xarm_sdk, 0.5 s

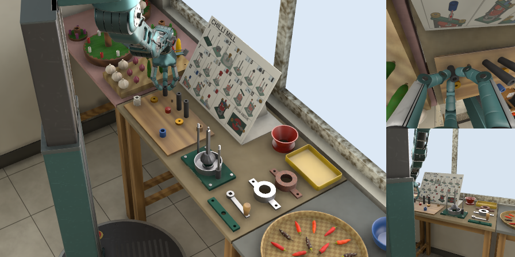R 247 444 49, -4 -24 -97, -17 -96 24, 14, tips 0 -8 153, 17 10 152, -16 9 153. Base. Camera 38 -1448 1590, 12 72 -68, 99 -17 0
arm.set_servo_cartesian([247.3, 443.7, 49.1, 166.1, 0.1, -10.2])
arm.set_gripper_position(83)
arm.move_thumb(0.0, -8.3, 152.9)
arm.move_index(17.4, 10.0, 152.4)
arm.move_middle(-15.8, 9.1, 152.7)
base.move(0.0, 0.0, 0.0)

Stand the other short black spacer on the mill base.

arm.set_servo_cartesian([247.8, 441.1, 77.9, 166.1, 0.1, -10.2])
arm.set_gripper_position(0)
arm.move_thumb(0.0, -2.5, 149.1)
arm.move_index(7.2, 5.0, 148.3)
arm.move_middle(-4.8, 3.1, 147.6)
